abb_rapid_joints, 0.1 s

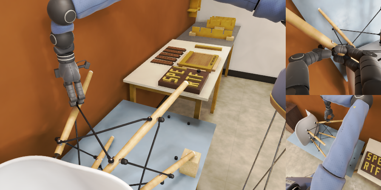R joints 106 29 -119 78 -73 18 20, 917 -253 399, 0 0 -100, -47 88 0, 4, tips 0 -15 158, 15 12 159, -15 11 161. Torso joints 755. Base. Camera 686 528 889, -5 -86 -51, -100 6 0
MoveAbsJ [106.3,29.3,-118.7,77.9,-72.8,17.8,19.5], vmax, fine, tool0;
g_MoveTo 4.1;
Set_thumb [0.0,-15.3,158.4];
Set_index [15.2,11.9,159.0];
Set_middle [-15.2,10.6,160.7];
Set_torso [755.4];
Set_base [0.0,0.0,0.0];

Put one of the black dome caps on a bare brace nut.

MoveAbsJ [106.2,29.3,-118.7,78.0,-72.7,17.7,19.6], vmax, fine, tool0;
g_MoveTo 0.3;
Set_thumb [0.0,-13.2,157.5];
Set_index [15.2,10.6,158.8];
Set_middle [-15.2,9.3,159.2];
